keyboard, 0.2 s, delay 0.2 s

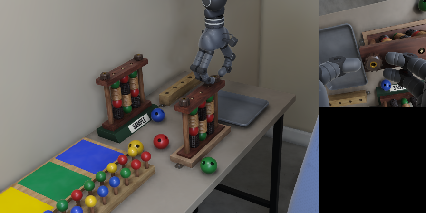R 136 633 1396, -1 100 0, -77 0 -64, 38, tips 0 -31 158, 15 30 160, -15 29 160. Base. Camera 840, -3 46 89, 100 7 0

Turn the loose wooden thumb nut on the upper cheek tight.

> q16 x1
